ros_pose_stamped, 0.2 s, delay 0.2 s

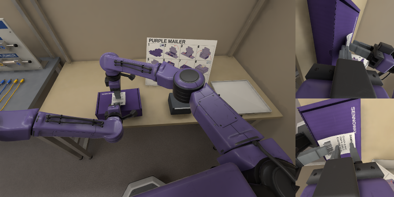R 602 14 106, -1 3 -100, 99 -13 -1, 32. L 534 28 97, 88 -12 -46, 45 -5 89, 0. Base. Head -16 52. Camera 123 -20 644, 59 -17 -79, -27 -96 0
right_pose: {position: {x: 0.6024, y: 0.0144, z: 0.1056}, orientation: {x: -0.752, y: -0.659, z: -0.009, w: 0.014}}
right_gripper: {position: 0.0321}
left_pose: {position: {x: 0.5338, y: 0.0282, z: 0.0973}, orientation: {x: 0.640, y: 0.564, z: 0.342, w: 0.394}}
left_gripper: {position: 0.0002}
base: {forward: 0.0000, left: 0.0000, turn_left: 0.000}
head: {pan: -0.278, tilt: 0.908}

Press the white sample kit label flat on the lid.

right_pose: {position: {x: 0.6041, y: 0.0168, z: 0.0836}, orientation: {x: -0.752, y: -0.659, z: -0.013, w: 0.013}}
left_pose: {position: {x: 0.5336, y: 0.0272, z: 0.0971}, orientation: {x: 0.644, y: 0.566, z: 0.338, w: 0.388}}
left_gripper: {position: 0.0132}
head: {pan: -0.275, tilt: 0.906}
